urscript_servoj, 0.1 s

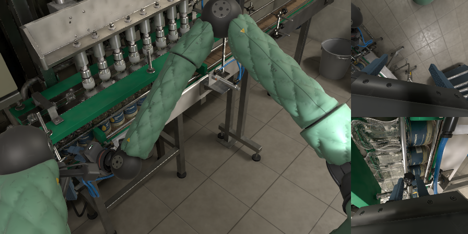R joints -48 136 30 116 22 -72 26, 872 -402 990, 86 -44 -25, -28 0 -96, 31. L joints 116 20 -92 86 -66 98 -112, 766 -58 1189, 0 0 -100, 0 100 0, 110. Torso joints 536. Camera 515 264 1770, 4 -72 -69, -100 0 -5
servoj([-0.8446, 2.3731, 0.5306, 2.0201, 0.3893, -1.2566, 0.4498]) # right
rq_move(184) # right
servoj([2.0320, 0.3420, -1.6029, 1.5064, -1.1501, 1.7154, -1.9527]) # left
rq_move(0) # left
set_torso([0.536])

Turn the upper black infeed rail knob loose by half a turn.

servoj([-0.8469, 2.3758, 0.5291, 2.0141, 0.3885, -1.2546, 0.4459]) # right
rq_move(207) # right
